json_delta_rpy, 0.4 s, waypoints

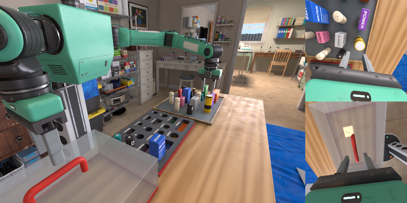R 364 -461 408, 0 1 -100, -97 25 0, 46. L 675 228 339, 0 -1 -100, 95 -31 0, 40. Camera 627 -613 608, -29 88 -39, 95 31 -1

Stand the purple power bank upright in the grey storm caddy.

{"right": {"position": {"x": 0.3, "y": 0.2, "z": 1.1}}, "left": {"position": {"x": 35.4, "y": 97.8, "z": -26.6}, "rotation": {"roll": 0.3, "pitch": 0.0, "yaw": -0.8}}}
